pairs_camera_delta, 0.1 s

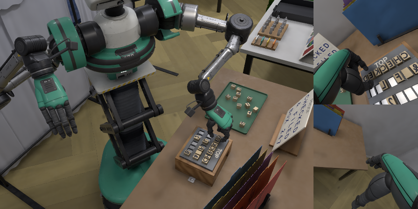R -262 38 822, 5 72 69, 48 59 -65, 96, tips 15 -12 123, 21 106 124, 4 106 125, -13 107 122, -28 104 102. L 229 123 1057, 2 71 70, -85 -36 38, 16, tips 15 -25 124, 16 -67 126, 6 -44 66, -10 -41 59, -22 -40 52. Base. Camera 954, -5 -71 -70

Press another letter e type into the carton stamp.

R: position x=+0 y=+0 z=+0 thumb thumb_x=+0 thumb_y=+0 thumb_z=+0 index index_x=+0 index_y=+0 index_z=+0 middle middle_x=+0 middle_y=+0 middle_z=+0 ring ring_x=+0 ring_y=+0 ring_z=+0 | L: position x=-12 y=-8 z=+4 rotation rx=+2.1 ry=-1.6 rz=+2.2 grip=-1 thumb thumb_x=+0 thumb_y=-1 thumb_z=+0 index index_x=+0 index_y=+0 index_z=+0 middle middle_x=+0 middle_y=+0 middle_z=+3 ring ring_x=+0 ring_y=+1 ring_z=+5 little little_x=+1 little_y=+1 little_z=+4
